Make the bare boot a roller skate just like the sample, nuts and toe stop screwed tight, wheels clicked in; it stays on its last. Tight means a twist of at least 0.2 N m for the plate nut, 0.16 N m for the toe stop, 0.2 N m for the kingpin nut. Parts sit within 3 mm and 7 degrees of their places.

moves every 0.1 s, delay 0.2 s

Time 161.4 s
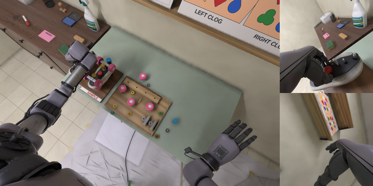C569 R594644258582544536518420557096t515488623i526605624m505606625r484606622l460602603e514648152 L410684373500600500586500448032t515477624i523429626m505430626r489460566l473463559e408638280 E533569

hold
L500500501i500502500m500502500
L499500501500501500500t500496501i499505500m500505500
L499500501500507499500i499506500m500506500
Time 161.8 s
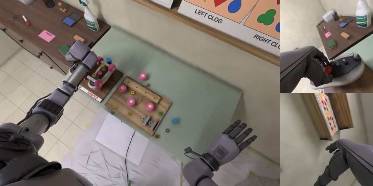C569 R594644258582544536518420557096t515488623i526605624m505606625r484606622l460602603e514648152 L410684373500600500586500449032t515477624i523430626m505430626r489460566l473463559e409638280 E533569

L500500500500514499500t500495500i499506500m500506500
L500501500500517500500t500499500i500501500m500506500
L500501500501517500500m500506500
L500500500500517500500m500506500
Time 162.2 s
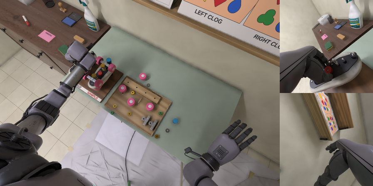C569 R593644258582544536518420557096t515488623i526605624m505606625r484606622l460602603e515648152 L410684373500600500576500435022t515474625i522436626m505437626r489460566l473463559e404637278 E533569

L500501499500517500500t500490498i500506499m500503498
L500501499500517499500t502476492i499512496m500508495r500500498l500500498
L501501499500517499500t503465486i499518494m500513492r500500497
L500500500500518500500t503468487l500500497
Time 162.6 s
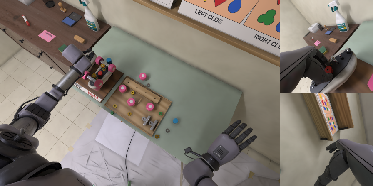C569 R594644258582544536518420557096t515488623i526605624m505606625r484606622l460602603e515648152 L410684373500600500557500418019t515472625i522437625m505440625r489460566l473463559e395634275 E533569

L500500500500517500500t503468487m500514493r500500497
L501500500501517499500t503470488r500500497l500500498
L501500500500517499500t502473490i499516495m500512494l500500498
L501500500500517500500t502477491i499514495m500511495r500500497l500500498
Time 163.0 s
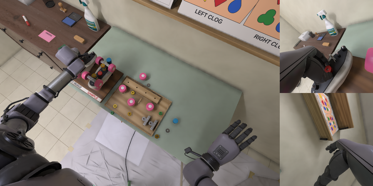C569 R593644259582544536518420557096t515488623i526605624m505606625r484606622l460602603e515648152 L410684373500600500533500406017t515470624i522437625m505440625r489460562l473463556e387629273 E533569

L501500499500516500500l500499498
L501500499500510500500r500499497l500499498
Lt503475491l500499498
Lt503471489i499516494m500513494r500499498l500499498
